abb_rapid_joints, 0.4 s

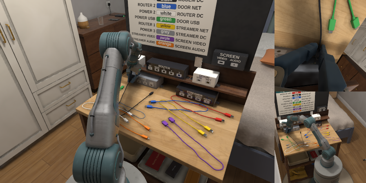R joints -16 46 71 14 54 17, 705 238 29, 11 23 -97, 14 96 24, 10. Torso joints 22. Base. Camera -217 -268 645, 74 37 -56, 42 -91 -5
MoveAbsJ [-15.7,46.0,71.3,13.7,53.6,17.3], vmax, fine, tool0;
g_MoveTo 9.8;
Set_torso [22.2];
Set_base [0.0,0.0,0.0];

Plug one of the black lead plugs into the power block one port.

MoveAbsJ [-15.7,45.8,71.6,13.7,53.3,17.3], vmax, fine, tool0;
g_MoveTo 25.0;
Set_base [-0.1,-0.1,0.0];
